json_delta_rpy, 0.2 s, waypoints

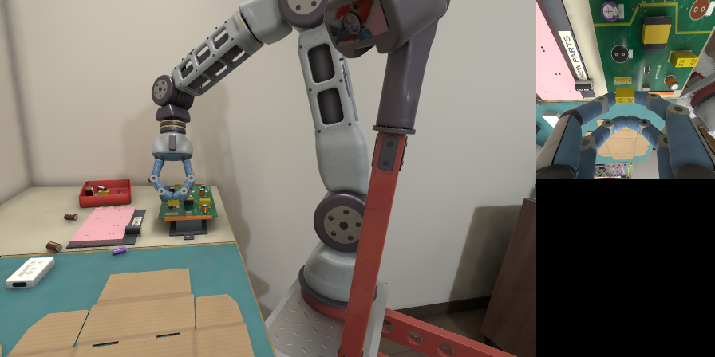R 706 114 891, -26 28 -92, -73 -68 0, 20, tips 18 -18 146, 18 18 146, -18 6 142, -18 -5 142. Base. Camera 224 591 1129, 43 -87 -26, -88 -46 8

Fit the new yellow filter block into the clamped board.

{"arm": {"position": {"x": 5.9, "y": -2.1, "z": -6.9}, "rotation": {"roll": 1.0, "pitch": -0.1, "yaw": 0.0}, "grip": 0.04, "thumb": {"thumb_x": 0.0, "thumb_y": 17.0, "thumb_z": -7.1}, "index": {"index_x": 0.0, "index_y": -24.8, "index_z": -11.4}, "middle": {"middle_x": 0.0, "middle_y": -11.1, "middle_z": -5.5}, "ring": {"ring_x": 0.0, "ring_y": 10.8, "ring_z": -5.6}}}
